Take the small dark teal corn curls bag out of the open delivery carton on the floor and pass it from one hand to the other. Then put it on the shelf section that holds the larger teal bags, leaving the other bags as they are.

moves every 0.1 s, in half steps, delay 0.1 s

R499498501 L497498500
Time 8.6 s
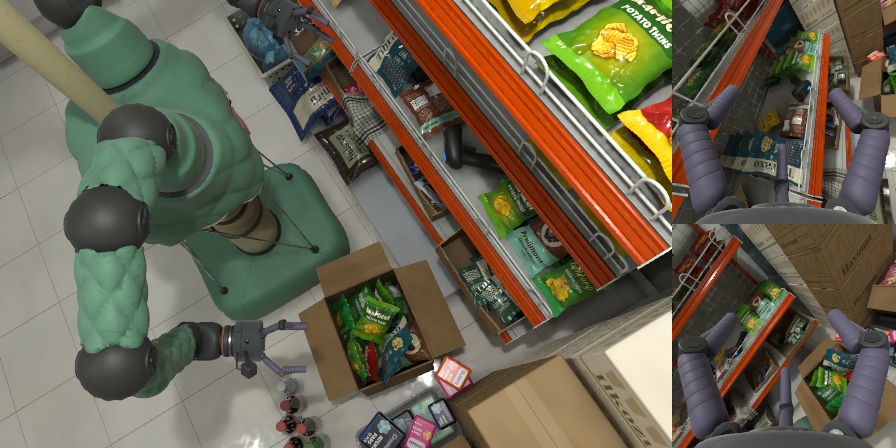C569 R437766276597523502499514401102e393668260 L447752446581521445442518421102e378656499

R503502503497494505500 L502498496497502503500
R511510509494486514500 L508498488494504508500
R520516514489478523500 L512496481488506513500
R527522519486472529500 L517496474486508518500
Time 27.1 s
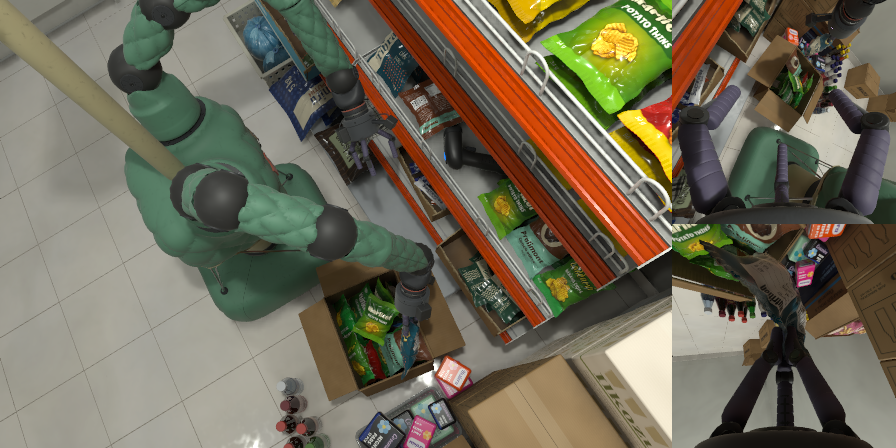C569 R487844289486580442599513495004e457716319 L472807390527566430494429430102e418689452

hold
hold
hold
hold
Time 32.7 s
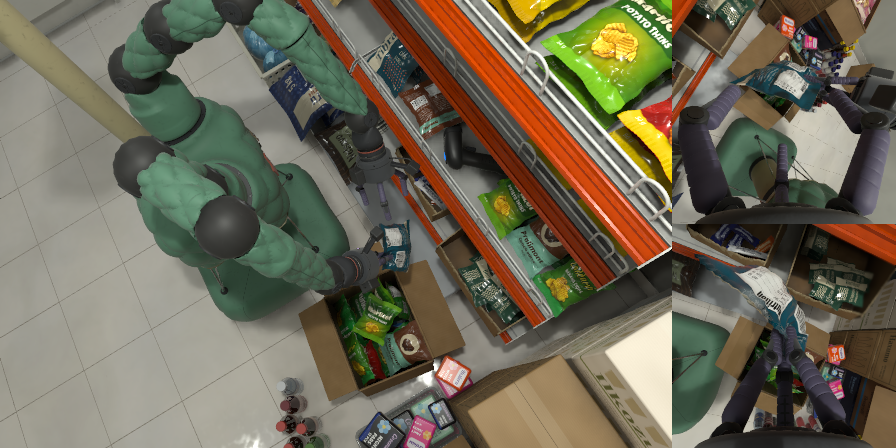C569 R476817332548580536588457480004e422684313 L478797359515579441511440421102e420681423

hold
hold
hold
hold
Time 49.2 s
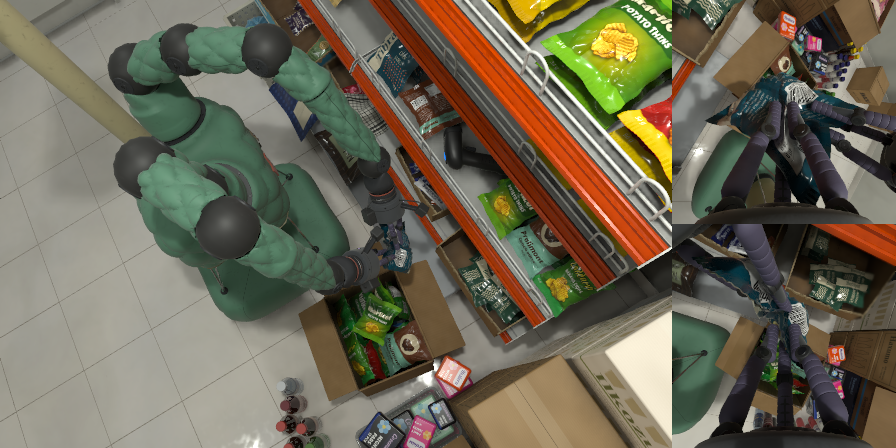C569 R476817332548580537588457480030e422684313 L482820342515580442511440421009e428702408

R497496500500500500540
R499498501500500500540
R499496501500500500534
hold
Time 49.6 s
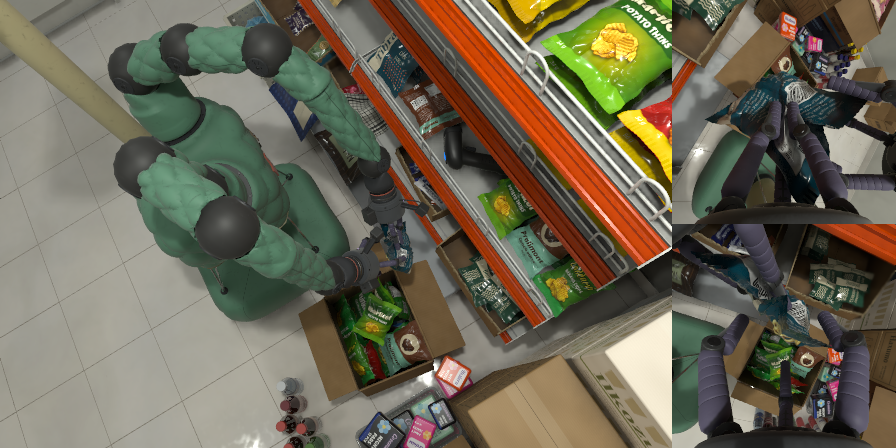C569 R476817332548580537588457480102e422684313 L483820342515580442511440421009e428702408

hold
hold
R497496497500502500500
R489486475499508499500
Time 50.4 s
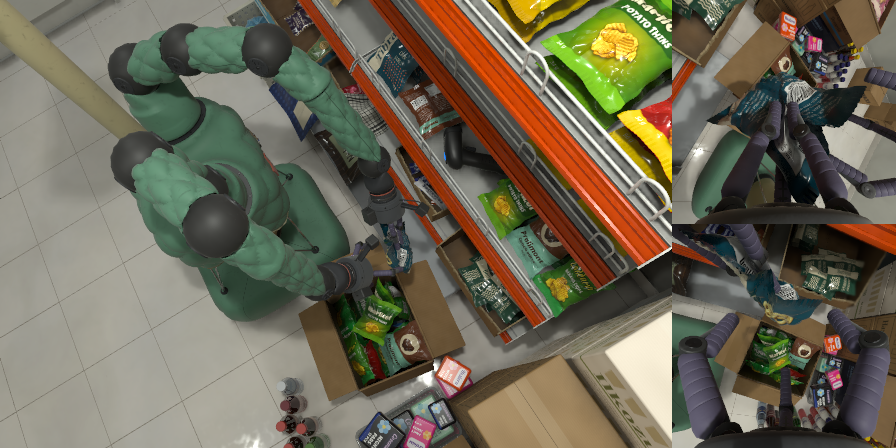C569 R472812322552580529585455472102e416679313 L482819342515580442511440421009e428702408

R452446392487528498500 L496444528491492490500
R451446391485528498500 L496416547488488481500
R451444391483528499500 L496402562484486474500
R451448394483528499500 L499398576483486466500
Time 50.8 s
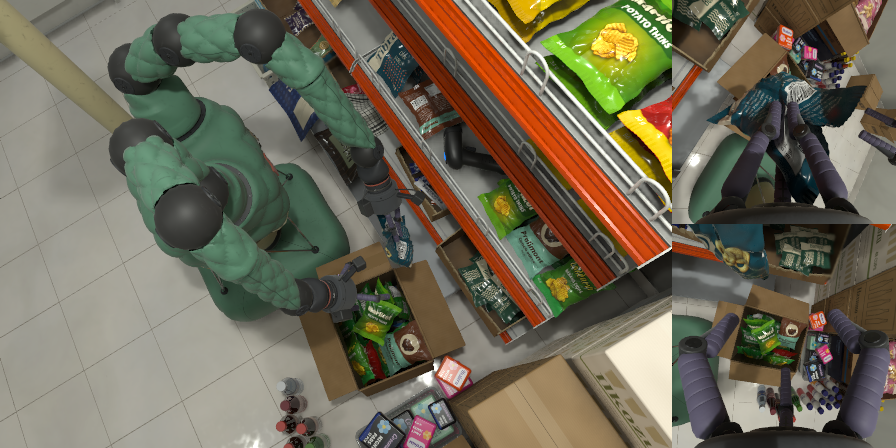C569 R464804305557581515579452463102e408672316 L482809348525575438510435425009e424693415

R453448397482526500500 L505400587482486462500
R457452404482524500500 L512408594483486457500e450460585
R460456413483520502500 L518418599484488455500
R470466436486514502500 L524428602484488452500
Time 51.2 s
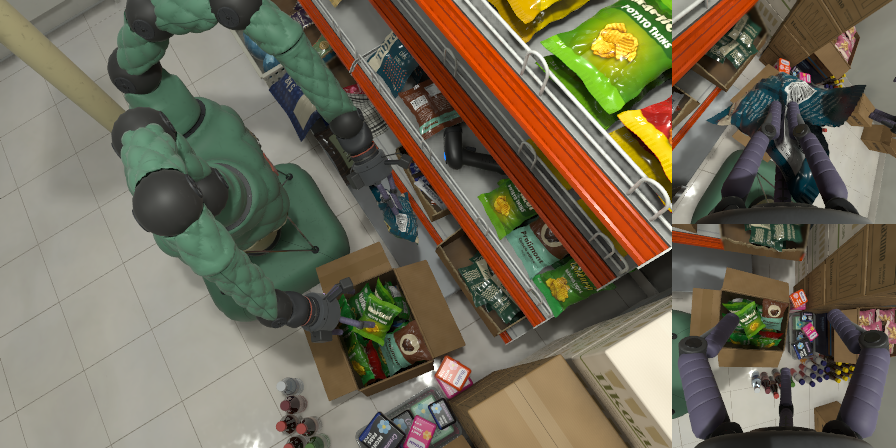C569 R458797289558582500574448457102e403667319 L484795362544561434500426432009e415685428

L531436604484490452500
R491490484496504501500 L536444607486490451500
L545450610486488451500
L554460615487486453500
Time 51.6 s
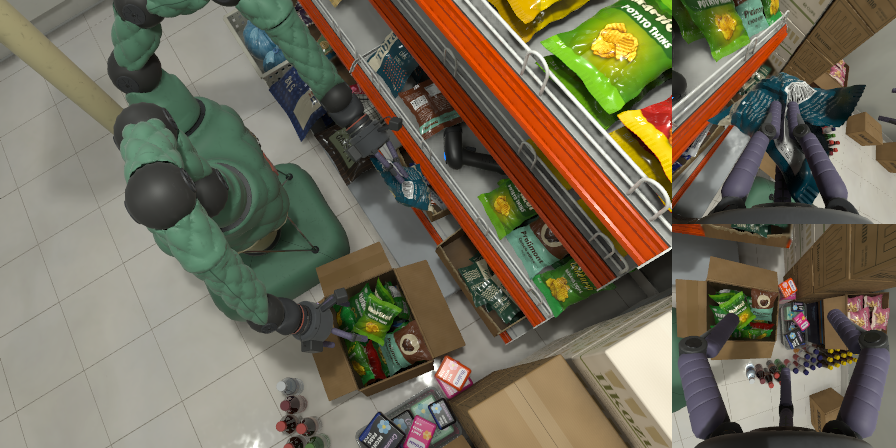C569 R455795285557582495573447457102e402666321 L489786378561542433484423438009e411686441

L564468617487486453500
L575480618490484456500
L585490617492482458500
L596502613496480466500
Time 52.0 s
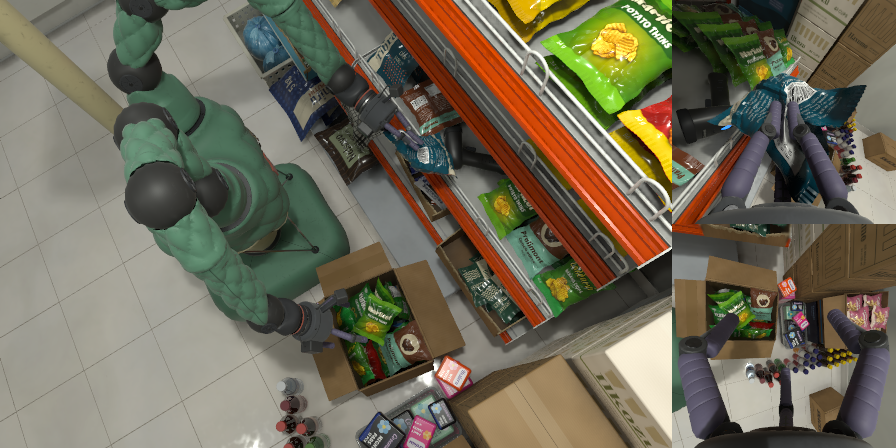C569 R455794284557582495573447457102e402666321 L501782396574521436471425441009e412695452

L602512608499476472500
L608524597504474480500
L613534587508472488500
L619542576513472496500
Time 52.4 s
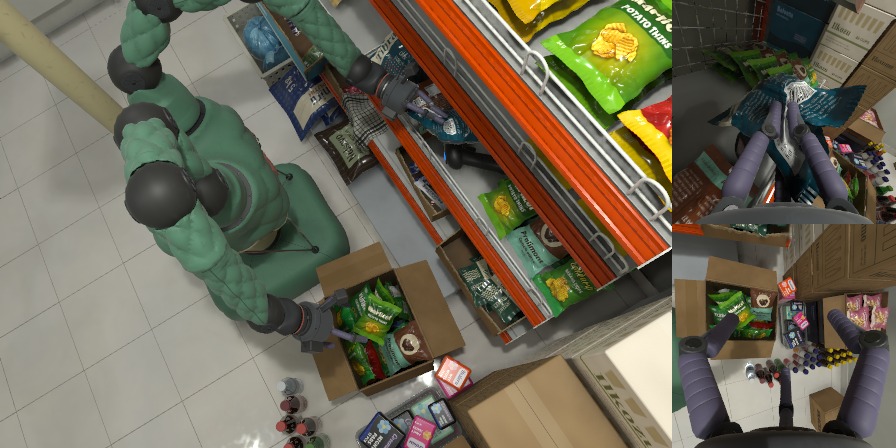C569 R455794284557582495573447457102e402666321 L518786412584511447469430436009e417707456

L622548568515470502500
L624554558521468508500
L626558548523466514500
L624562540526466520500
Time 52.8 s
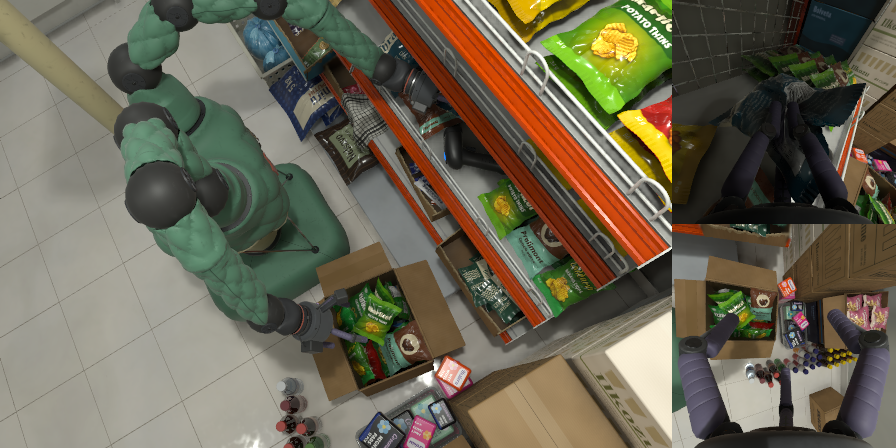C569 R455794284557582495573447457102e402666321 L538795422591518462481436426009e423719452

L621564531527466524500
L611560525528468526500
L597554515525472526500
L579544510523476523500
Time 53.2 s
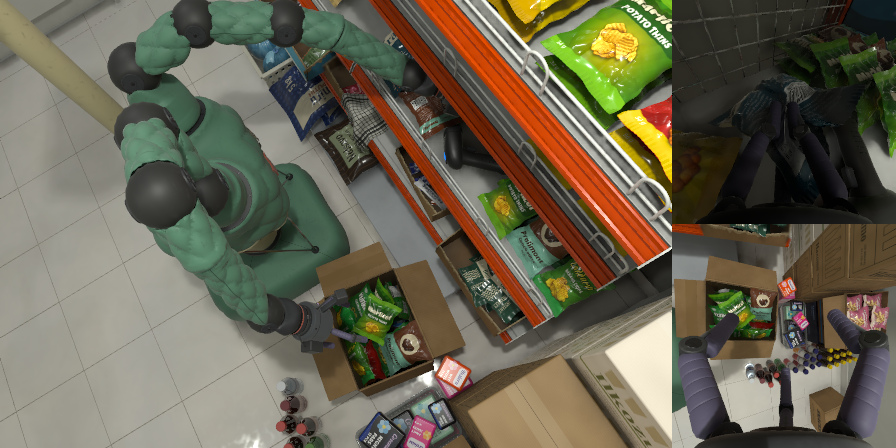C569 R456795284557582495573447457102e402666321 L556805427592534481502447415009e429733442

L561534505519480521500
L540522502513486515500
hold
hold
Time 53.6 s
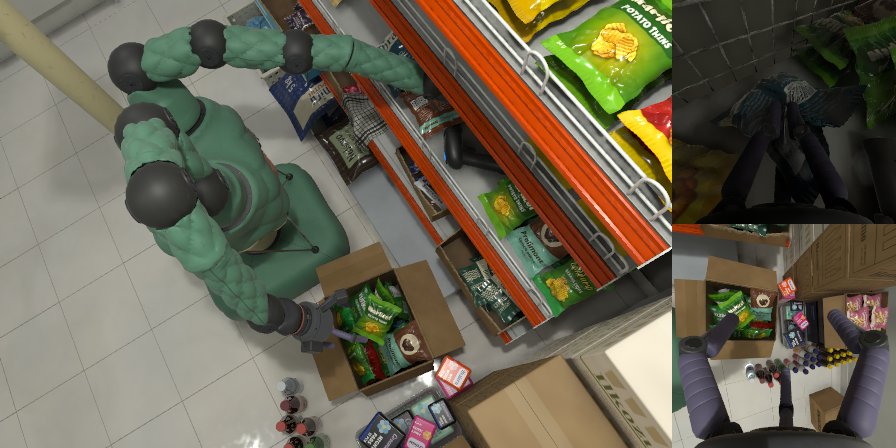C569 R455795284557582495573447457102e402666321 L565810428590544492514455412009e432744435

hold
hold
hold
hold
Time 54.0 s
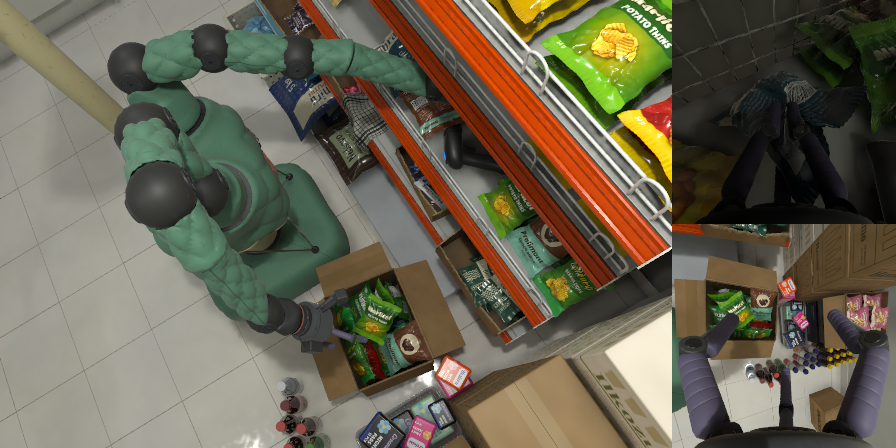C569 R455795284557582495573447457102e402666321 L565810428589544492514455412009e432745434

hold
hold
L496492498
hold
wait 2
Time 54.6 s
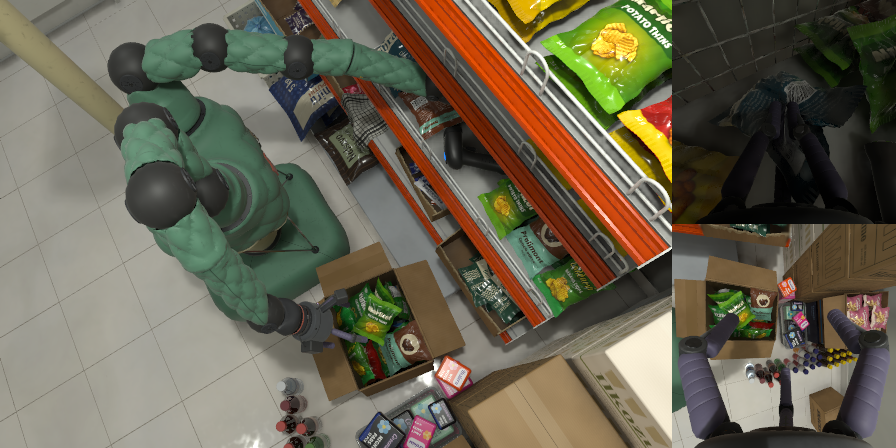C569 R455795284557582495573447457102e402666321 L565810428589544492514455412009e432745434

hold
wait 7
L497496500500500500540
L497496500500500500540
L497496500500500500540
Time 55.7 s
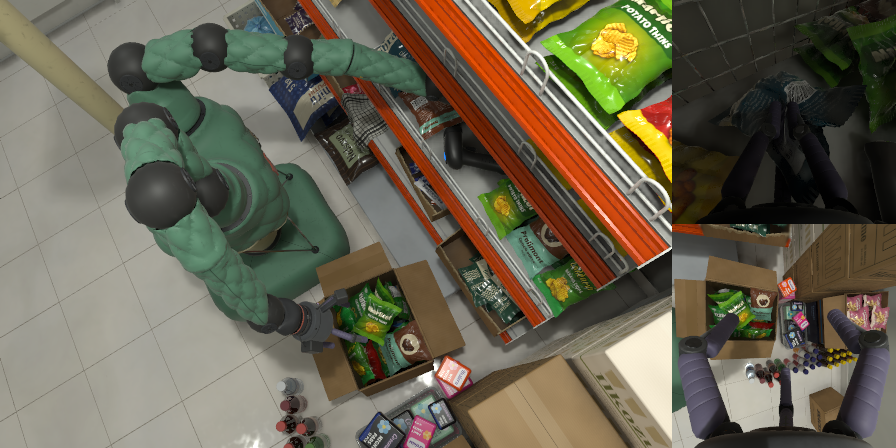C569 R455795284557582495573447457102e402666321 L565810428589544492514455412009e432745434

L497496500500500500540
L496496501500500500540
L496494501499500499540
L496494501500498497531
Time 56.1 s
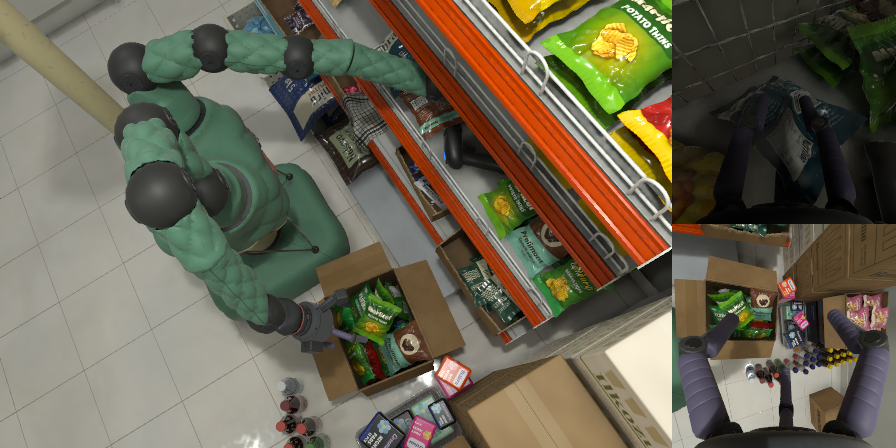C569 R455795284557582495573447457102e402666321 L565810428589544492514455412049e432745434

hold
L497496500500500500500
hold
hold
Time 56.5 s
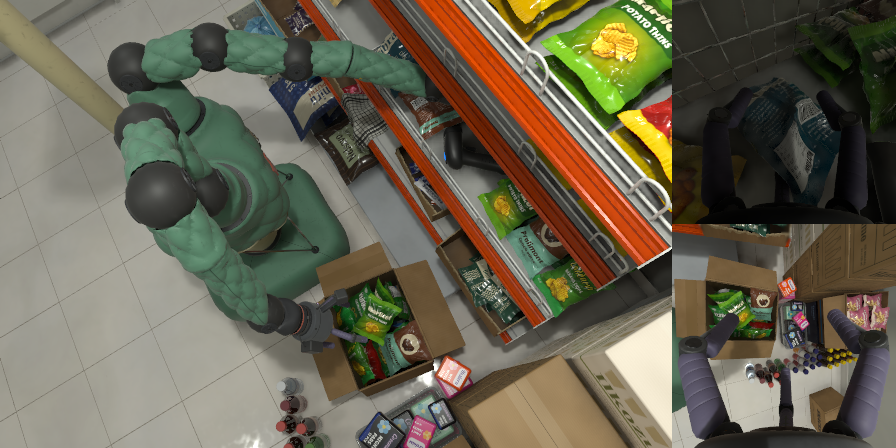C569 R455795284557582495573447457102e402666321 L565810428590544493514455412080e431745434

L486488502503502500500
L470472505509508498500
L454458509510512496500
L436452509513516496500
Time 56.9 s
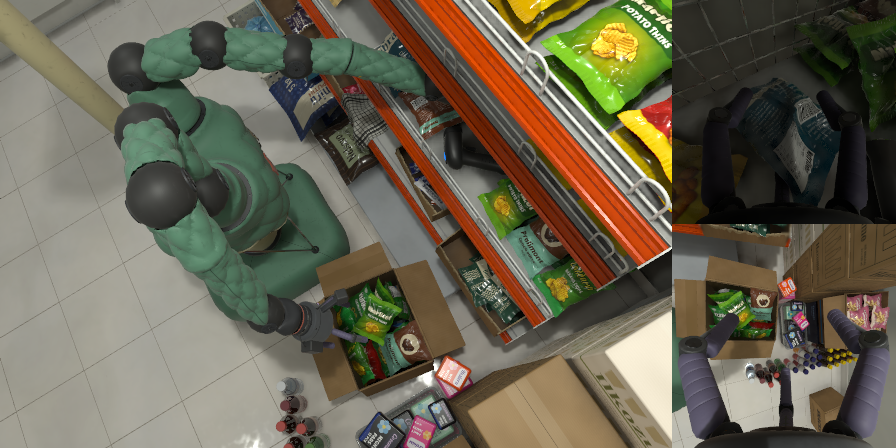C569 R456795284557582495573447457102e402666321 L563808428590544492512457411080e430740436

L422452505514520498500
L405452502517522498500
L388454495518526502500
L372458486518528505500
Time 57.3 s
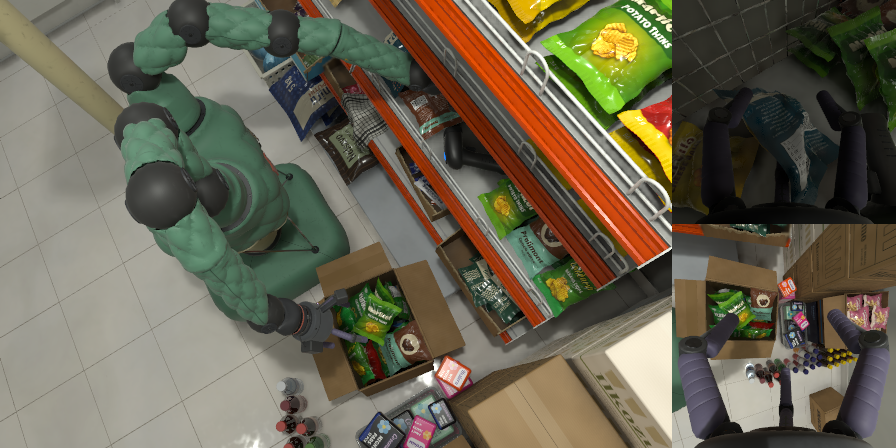C569 R456795284557582495573447457102e402666321 L551801429589543486503464407080e423724442

L362462478515528508500
L357468469512526511500
L355474461508524515500
L355476455505520517500
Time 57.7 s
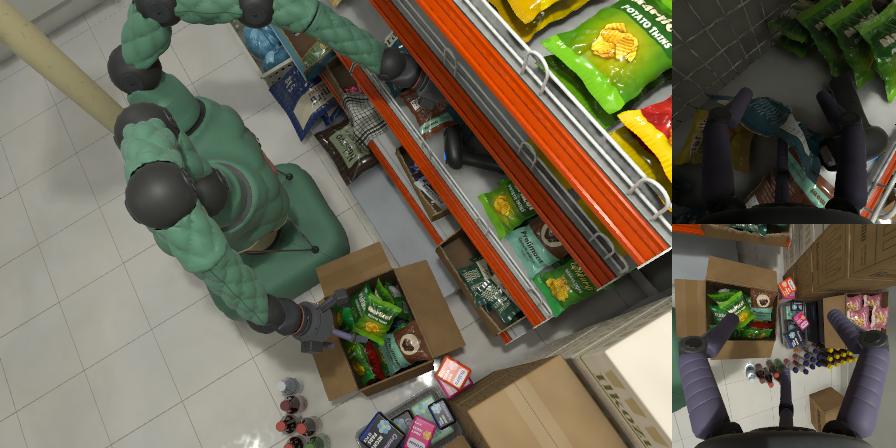C569 R455795284557582495573447457102e402666321 L531796426585548478491472404080e412706447

L356476449499514520500
L357472445494510524500
L362470441487504528500
L367464439483498529500
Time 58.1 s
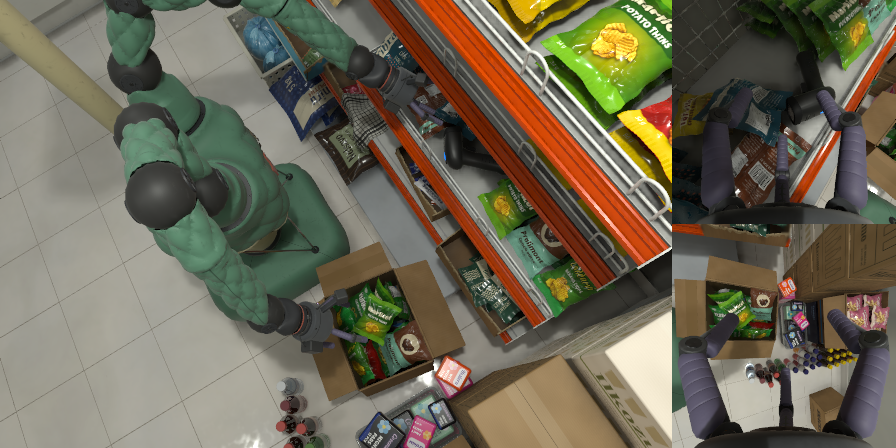C569 R455795284557582495573447457102e402666321 L509792418578556472487471405080e401692448

L376460439476492530500
L387458440473490530500
L407456447471488528500
L430464458477488523500
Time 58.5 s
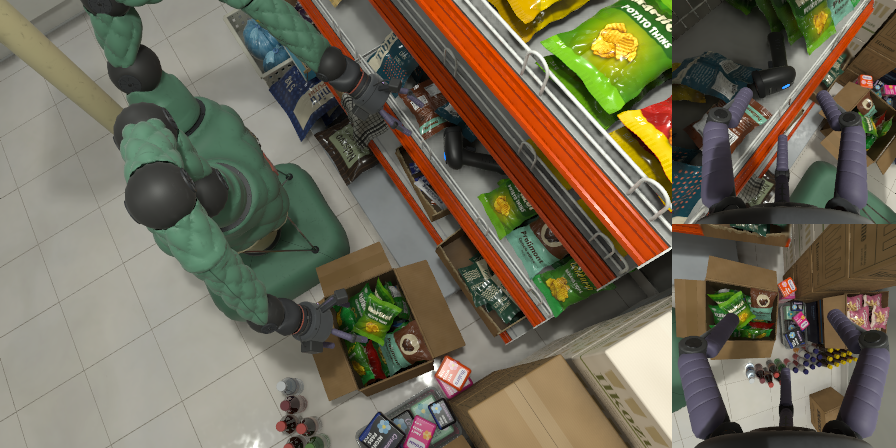C569 R455795284557582495573447457102e402666321 L490786409570564467496458409080e393679446

L458476474485492516500
L477488486
L490492495
hold
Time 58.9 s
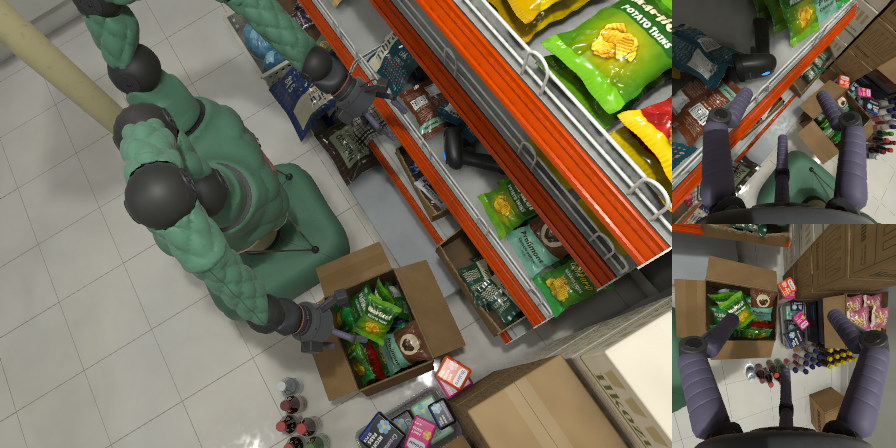C569 R455795284557582495573447457102e402666321 L484783405566567465504451413080e391675445

hold
hold
hold
hold
L500498500
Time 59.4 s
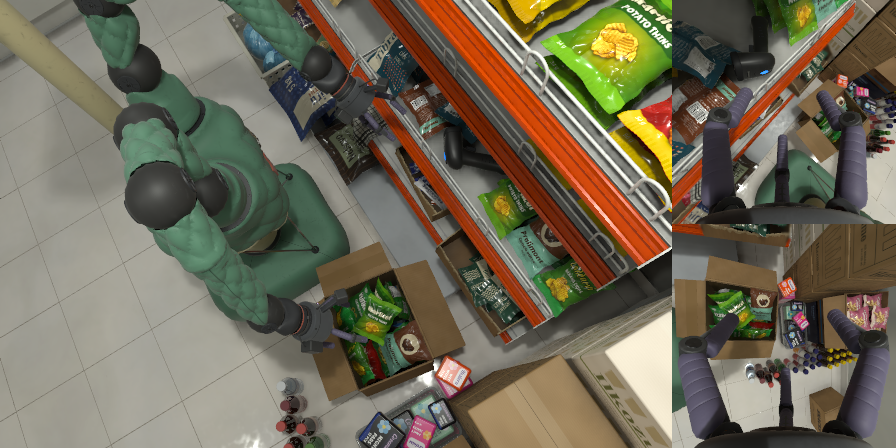C569 R455795284557582495573447457102e402666321 L483782405566567465504450413080e391674445

hold
hold
L499498501
hold
hold
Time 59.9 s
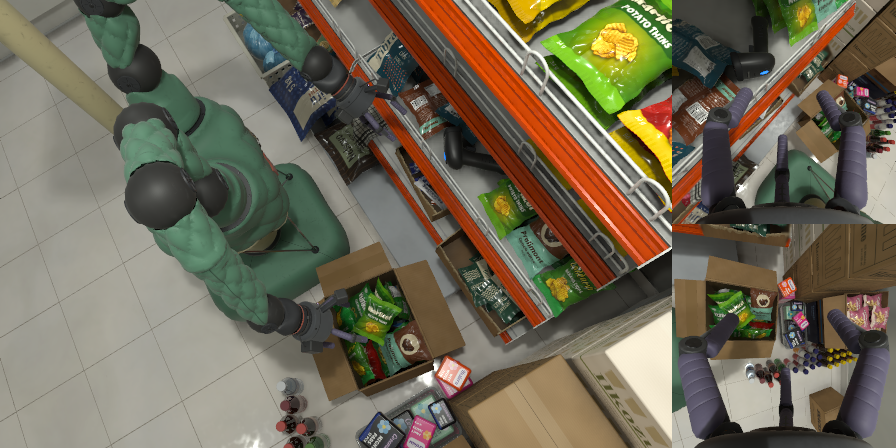C569 R455795284557582495573447457102e402666321 L483783405566567465504450413080e391674445

hold
hold
L505508512504498504460
L514520525509496508460
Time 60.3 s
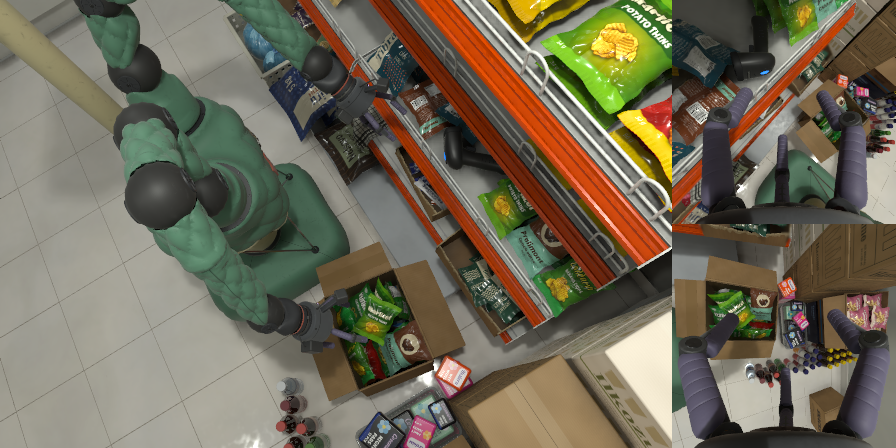C569 R455795284557582495573447457102e402666321 L483783405565567465504450413080e391675445

L523534541515494514460
L528540555519492515500
L536542573523486517460
L540542587526482517460
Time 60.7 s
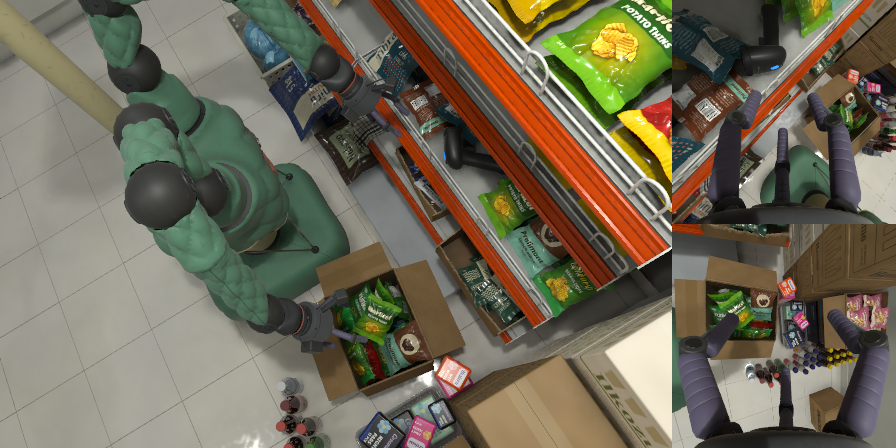C569 R456795284557582495573447457102e402666321 L487788411562574472510458410041e394679446

L543540599529478514460
L546536606529476509500
L552534609531476502500
L559532608530476495500e499598484
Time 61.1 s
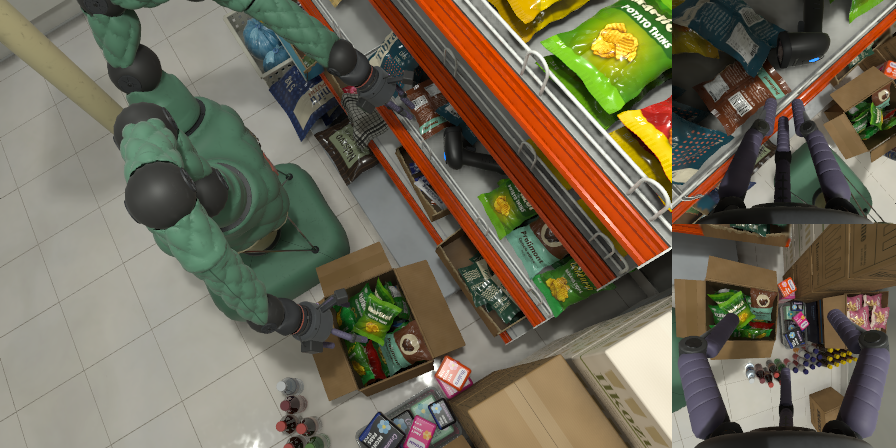C569 R455794284557582495573447457102e402666321 L495796426558581490522472406003e393692444

L566534602531478486500e511598485
L573536591527480479500e518600487
L576538577524486473500e519608486
L574538562520490471500e518612484
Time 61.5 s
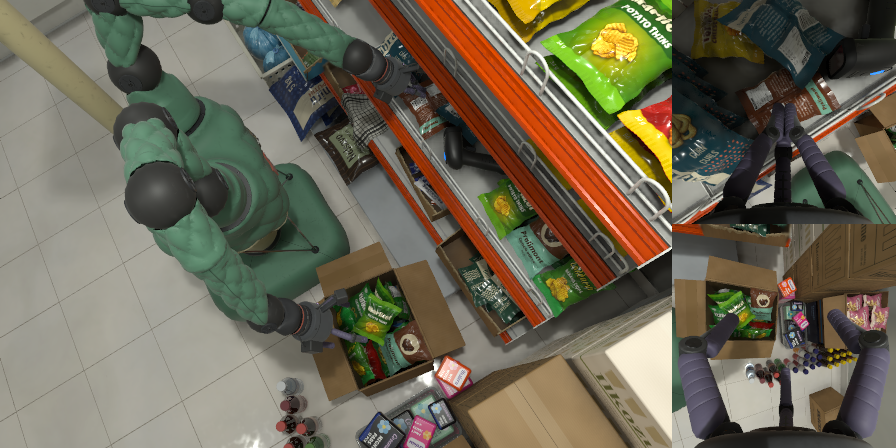C569 R455794284557582495573447457102e402666321 L505802441563578509531485406002e396707442

L568536546517494471500e512612481
L562534533513496472500e512606481
L560526510507502481500
L563520489503506489500
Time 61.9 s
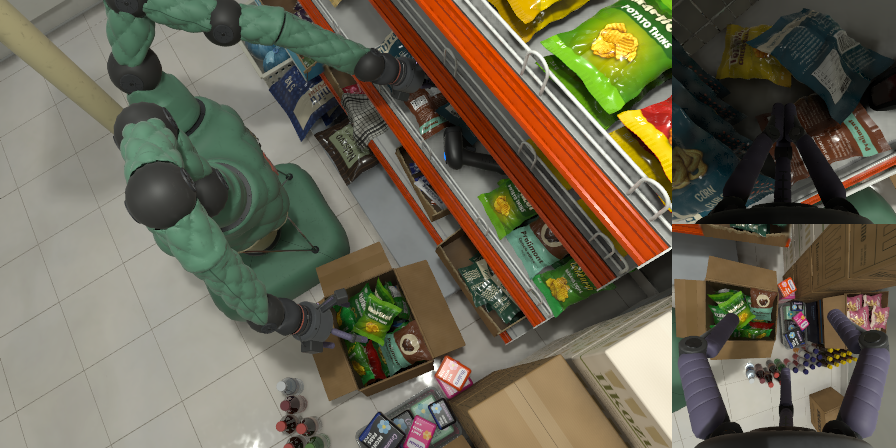C569 R455795284557582495573447457102e402666321 L516808449572567517533489406002e399722440

L567512475502508496500e563522495
L567512467501510499500e572510497
L566510465500510500500e572508497
L567510464499510501500
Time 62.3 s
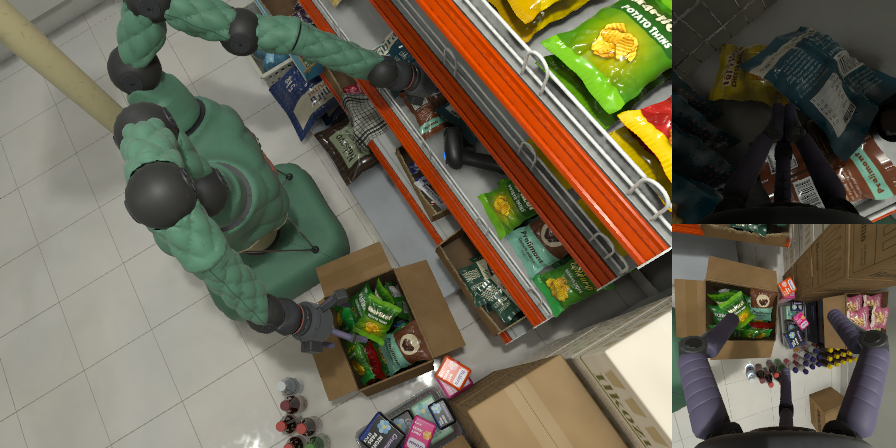C569 R455794284557582495573447457102e402666321 L527812445574565515529489405002e409725439

L567508464499510501500
L567508464499510501500
L569508466497510500500
L569508466497510500500
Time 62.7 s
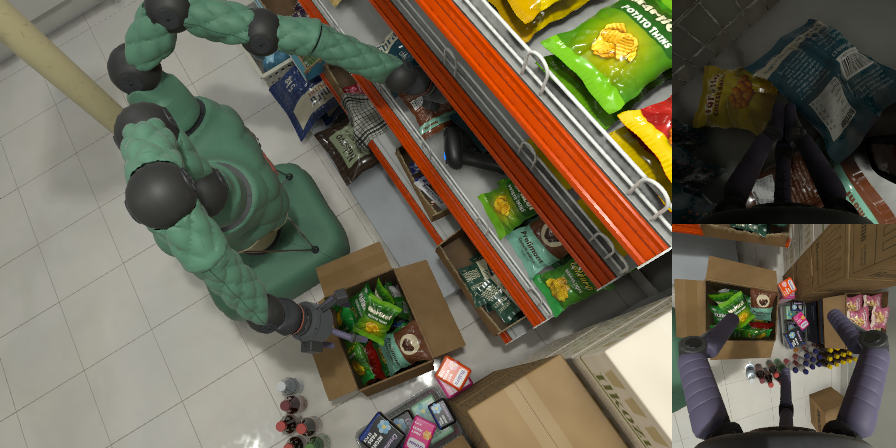C569 R455795284557582495573447457102e402666321 L538814440574566512524489404002e420727438

L567508467497510500500
L561506467497508500500
L542504475
L524500484499504499500
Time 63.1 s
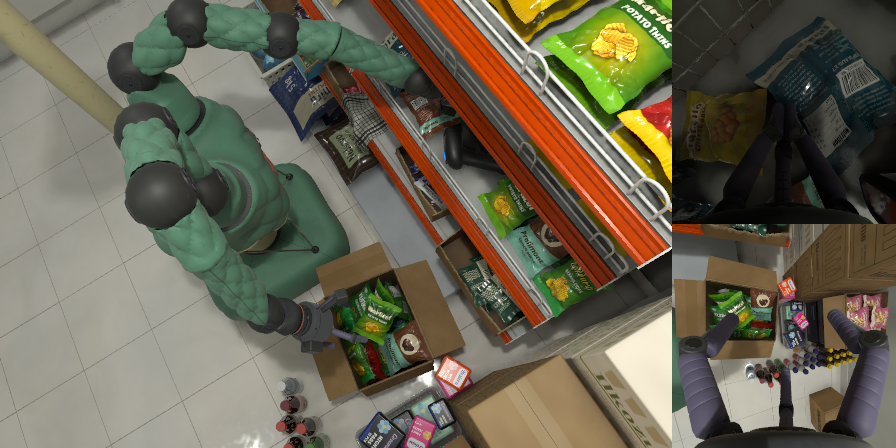C569 R456795284557582495573447457102e402666321 L548816435574566507520488403002e429730436

hold
hold
hold
hold
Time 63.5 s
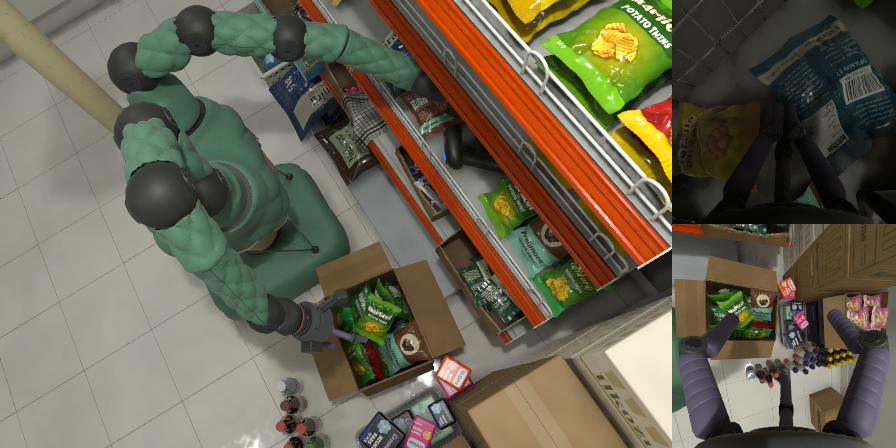C569 R455794284557582495573447457102e402666321 L551816434575566506519488403002e430730436

hold
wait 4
L476480497499500499500
L453462496
L430446490497500497500
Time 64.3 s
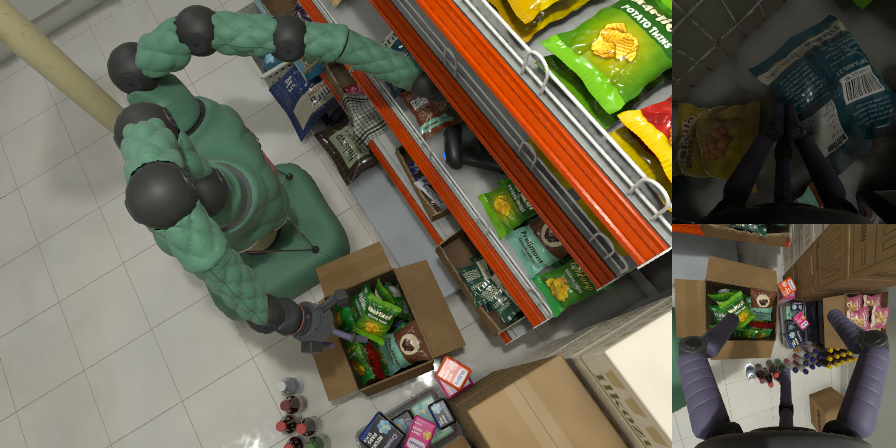C569 R456795284557582495573447457102e402666321 L549815434575566506519487403002e428729436

L412438485497500500500
L396438477498502504500e426416504
L386438468498504507500e423404504
L378442462499506511500
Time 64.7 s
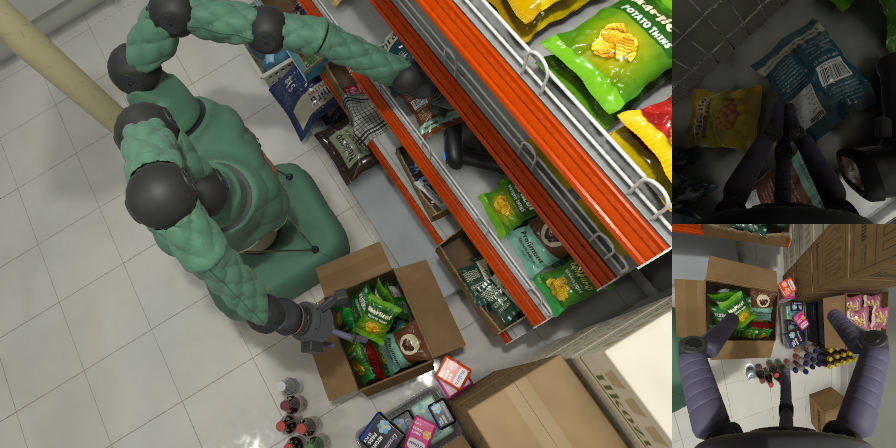C569 R455795284557582495573447457102e402666321 L536806431575566505518486403002e415717437

L372446459501506513500
L369448456501506516500
L368452451502508517540
L368454451500508518540
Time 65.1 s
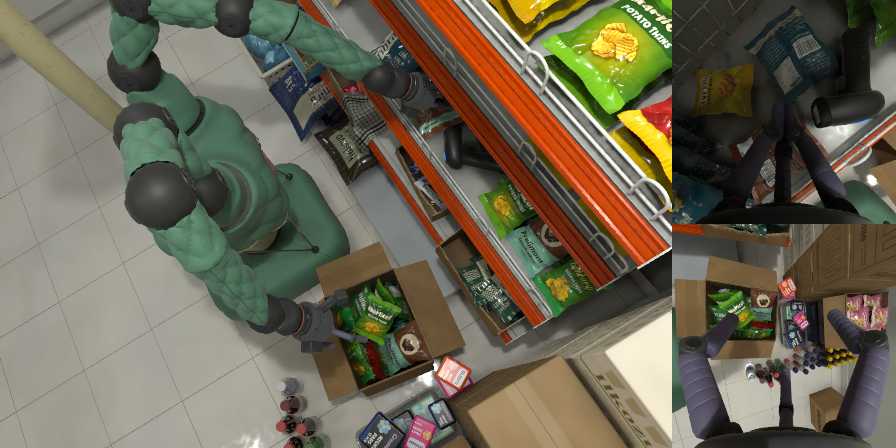C569 R455795284557582495573447457102e402666320 L517798425571570503516488402002e403701437

L368456451499508517540
L369456456496506517540
L373456460495506515540
L383456465492504512540
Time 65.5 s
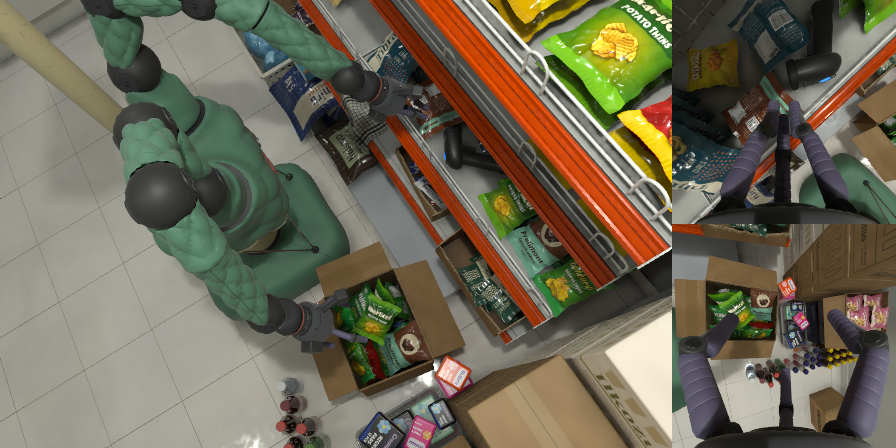C569 R455795284557582495573447457102e402666320 L497791417565576499513488402031e392686437

L395460470492504509539
L425472479
L455482489
hold
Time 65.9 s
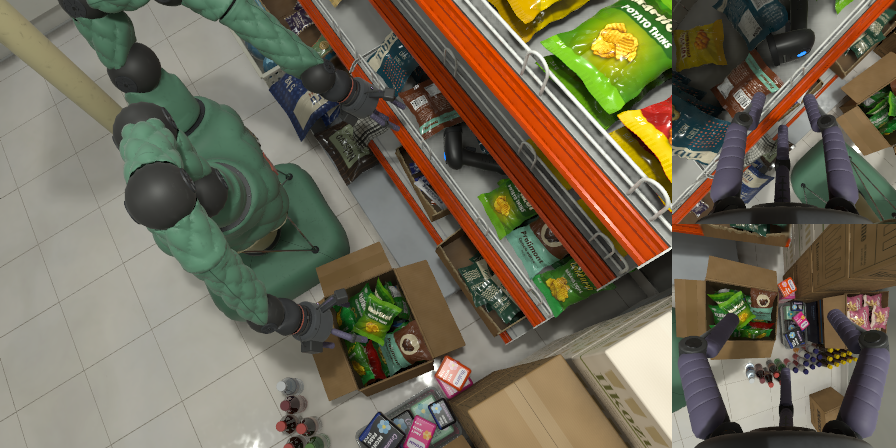C569 R455794284557582495573447457102e402666320 L482785413562578496512485402067e383679438

L492496500499500501500
hold
hold
hold
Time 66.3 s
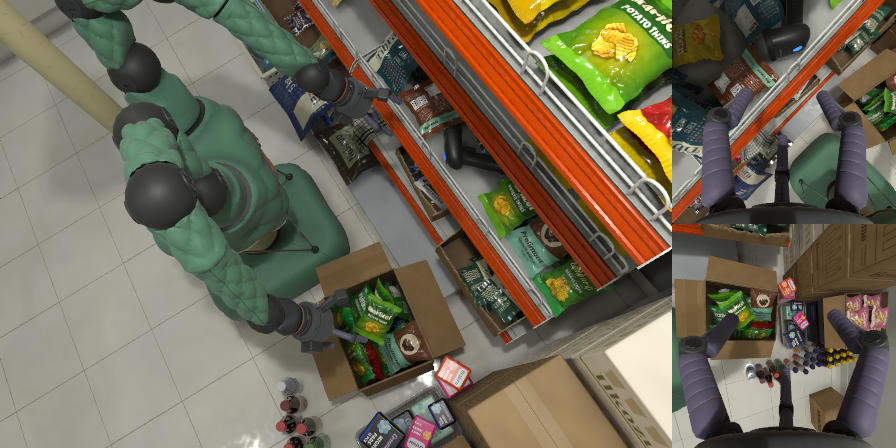C569 R456795284557582495573447457102e402666320 L481785413561579495512485402080e383678438

hold
hold
hold
hold
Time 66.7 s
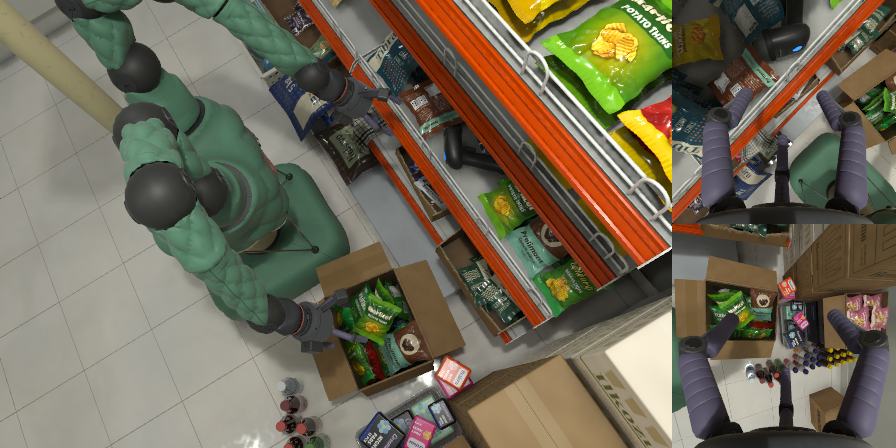C569 R455795284557582495573447457102e402666320 L481785413561579495512485402080e383678438

hold
hold
hold
hold
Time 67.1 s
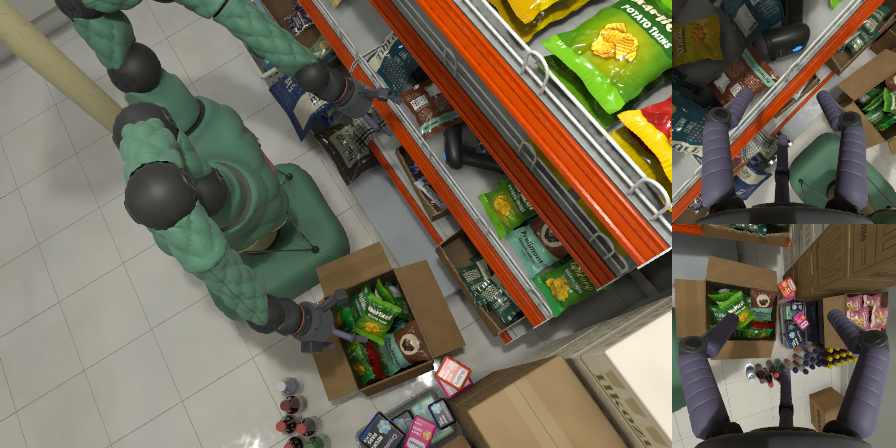C569 R455795284557582495573447457102e402666320 L481785413561579495512485402080e383678438

done
